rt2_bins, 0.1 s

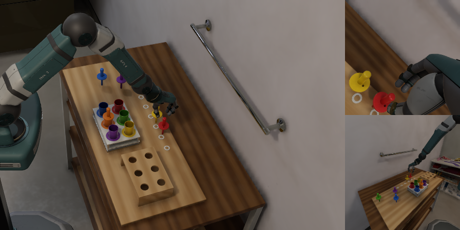R 592 241 940, -1 0 -100, 92 39 -1, 30, tips 15 24 125, 24 69 125, 7 70 126. Base. Camera 388 -1052 2302, 13 68 -72, 99 -8 10

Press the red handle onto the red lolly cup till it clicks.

0 129 128 128 128 128 128 175 128 128 128 128 128 128 128 128 128 128 128 128
